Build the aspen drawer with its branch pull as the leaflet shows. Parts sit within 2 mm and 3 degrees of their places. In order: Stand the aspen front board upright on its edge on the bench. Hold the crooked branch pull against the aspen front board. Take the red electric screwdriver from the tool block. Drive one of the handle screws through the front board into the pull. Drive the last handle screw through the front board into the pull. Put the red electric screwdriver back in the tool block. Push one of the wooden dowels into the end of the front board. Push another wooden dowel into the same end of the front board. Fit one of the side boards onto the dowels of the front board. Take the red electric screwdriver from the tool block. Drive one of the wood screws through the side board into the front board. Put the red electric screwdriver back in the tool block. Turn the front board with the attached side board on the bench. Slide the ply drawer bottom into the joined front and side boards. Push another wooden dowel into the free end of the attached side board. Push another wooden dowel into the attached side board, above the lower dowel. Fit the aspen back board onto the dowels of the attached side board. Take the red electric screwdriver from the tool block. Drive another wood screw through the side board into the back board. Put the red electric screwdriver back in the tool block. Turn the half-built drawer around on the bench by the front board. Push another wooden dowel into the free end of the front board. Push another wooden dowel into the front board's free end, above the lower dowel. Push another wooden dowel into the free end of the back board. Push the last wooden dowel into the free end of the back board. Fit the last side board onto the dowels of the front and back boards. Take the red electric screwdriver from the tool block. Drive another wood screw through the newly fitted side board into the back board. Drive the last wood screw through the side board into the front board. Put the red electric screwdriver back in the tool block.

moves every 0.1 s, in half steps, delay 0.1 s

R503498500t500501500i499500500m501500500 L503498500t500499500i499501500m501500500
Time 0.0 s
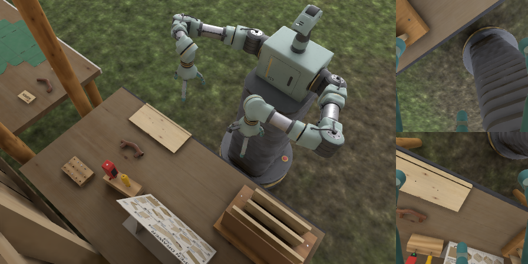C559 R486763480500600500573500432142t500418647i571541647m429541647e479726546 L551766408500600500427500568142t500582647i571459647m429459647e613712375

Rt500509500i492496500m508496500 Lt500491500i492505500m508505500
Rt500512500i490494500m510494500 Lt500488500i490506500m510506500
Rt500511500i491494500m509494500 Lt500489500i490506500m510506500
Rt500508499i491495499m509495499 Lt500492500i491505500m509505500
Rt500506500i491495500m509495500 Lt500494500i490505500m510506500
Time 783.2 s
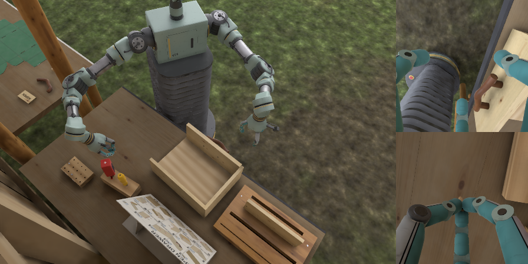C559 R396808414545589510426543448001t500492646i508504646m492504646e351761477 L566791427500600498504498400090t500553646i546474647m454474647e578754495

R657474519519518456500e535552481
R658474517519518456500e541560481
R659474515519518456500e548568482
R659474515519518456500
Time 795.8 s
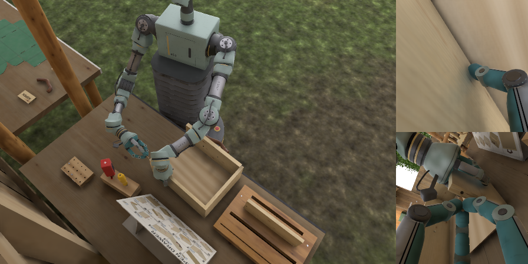C559 R433811410573509433493600506001t500492645i508505646m493505646e396810519 L458829385500600500568500574007t500517645i504492641m495492641e510760431

R507502490
R510502489
R510502487
R510502489
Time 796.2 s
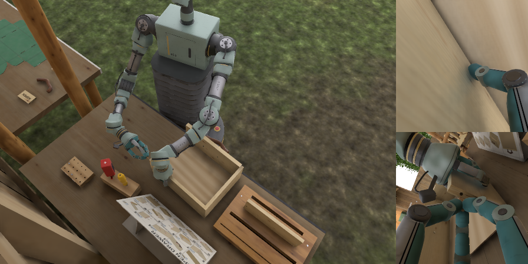C559 R434812409573509433493600506001t500492645i508505646m493505646e397810518 L458829385500600500568500574007t500517645i504492641m495492641e510760431

R509502490
hold
hold
hold
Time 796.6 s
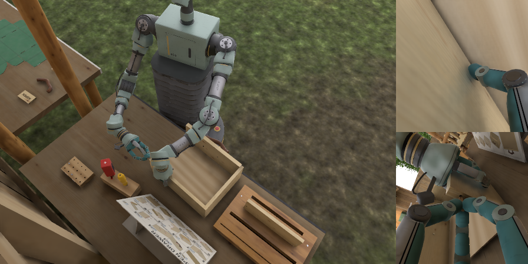C559 R435812407573509433493600506001t500492645i508505646m493505646e398810517 L458829385500600500568500574007t500517645i504492641m495492641e510760431

hold
R502498499
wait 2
R501500497
R503500497i490495494m511494493 L502528505
R504500494
R506498493
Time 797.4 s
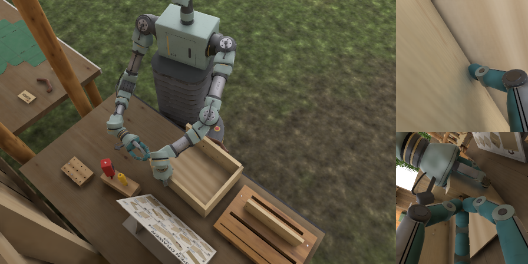C559 R435812407573509433493600506001t500492645i508504646m493505646e398810517 L458829385500600500568500574007t500517645i504492641m495492641e510760431

R506498493
R506498493
R508498492
R508498492
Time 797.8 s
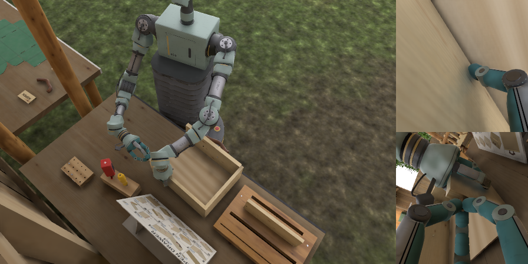C559 R436812406573509433493600506001t500492646i508504646m493504646e399809516 L458829385500600500568500574007t500517645i504492641m495492641e510760431

R509498491
R509498491
hold
hold
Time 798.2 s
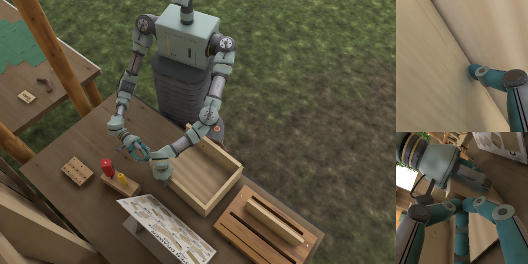C559 R437812405573509433493600506001t500492646i508504646m493504646e399809515 L458829385500600500568500574007t500517645i504492641m495492641e510760431

hold
hold
R502500499
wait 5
Lm534525455
Li467525456
Rt500504498i493497497m507496496
R502500499t500501499i498499499m502499499
Rt500499500i501500500m499500500
Rt500498500i502501500m498501500
Rt500497500i503502500m497502500 Li466525456m535525456
hold
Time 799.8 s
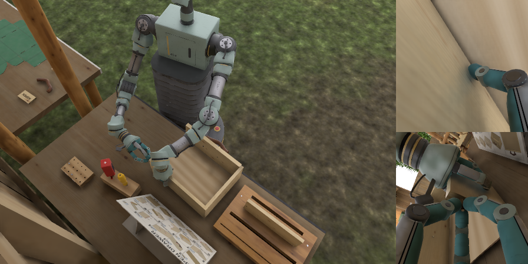C559 R437812405573509433493600506005t500490646i510505646m491505646e399809515 L458829385500600500568500574007t500517645i504492641m495492641e510760431

hold
Rt500498500m498501500
hold
R500498500t500498500
Rt500498501
R495498504
R492500508m499500501
